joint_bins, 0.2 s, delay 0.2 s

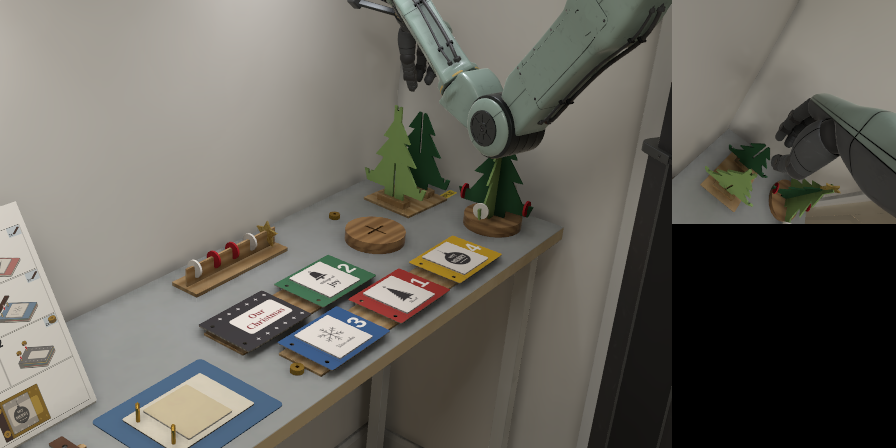R joints 79 29 95 -40 -102 51, 75 -622 270, -9 -6 -99, -82 -56 10, 24, tips 20 34 149, 31 78 150, 8 78 150, -13 48 79. Torso joints 765. Camera 979 1017 862, -37 -82 -44, -92 39 5

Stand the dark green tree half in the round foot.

129 129 117 126 132 138 54 128 128 128 128 128 128 128 128 128 128 128 128 128
